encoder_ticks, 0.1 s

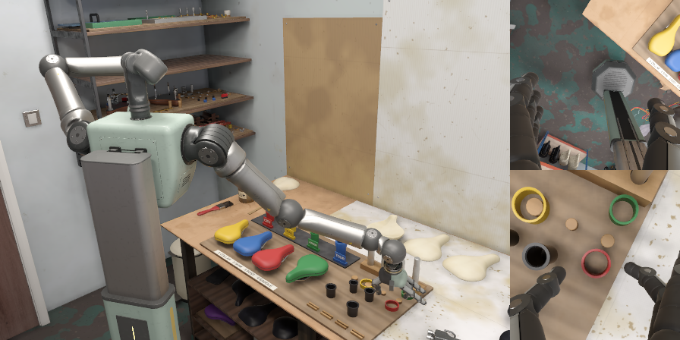R joints 19 33 98 52 19 -82 -23, 204 -806 73, 35 -4 -94, -6 -100 2, 71, tips 0 -45 145, 23 99 132, 0 44 146, -23 103 129. L joints 149 43 -128 116 -79 38 -118, 451 261 537, 0 0 -100, 0 -100 0, 126, tips 0 76 145, 23 -74 147, 0 -74 147, -23 -74 147. Torso joints 870. Base. Camera -1139 -769 1059, 88 29 -36, 29 -95 -5
2265,2424,3161,2640,2262,1111,1789,71,0,-45,145,23,99,132,0,44,146,-23,103,129,3741,2542,588,3369,1146,2483,707,126,0,76,145,23,-74,147,0,-74,147,-23,-74,147,870,0,0,2048

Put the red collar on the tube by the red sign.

2265,2430,3169,2624,2256,1119,1787,67,0,-43,145,23,103,129,0,40,146,-23,102,129,3741,2542,588,3369,1146,2484,707,126,0,76,145,23,-74,147,0,-74,147,-23,-74,147,870,0,0,2048
